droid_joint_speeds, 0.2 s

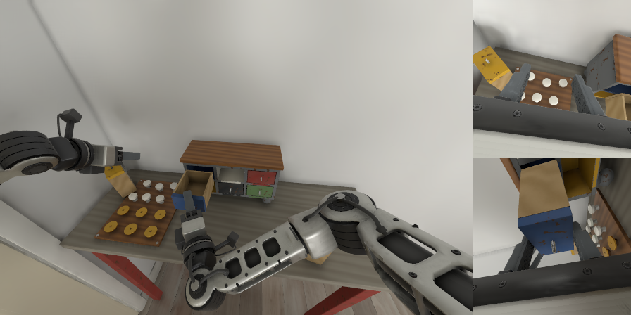R joints 65 -9 -121 97 -29 -87 23, 379 190 148, 86 51 -2, -3 1 -100, 55. L joints 89 99 -96 128 49 -43 -131, 449 405 239, 79 3 -62, 4 -100 0, 62. Torso joints 485. Base. Camera 125 15 530, 78 12 -62, 16 -99 0

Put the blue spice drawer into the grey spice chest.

[-0.01, -0.03, 0.04, -0.18, -0.06, 0.13, -0.06, 0.59, 0.00, 0.01, 0.00, -0.01, 0.02, 0.02, -0.02, 0.43, -0.002, 0.000, 0.000, 0.00]
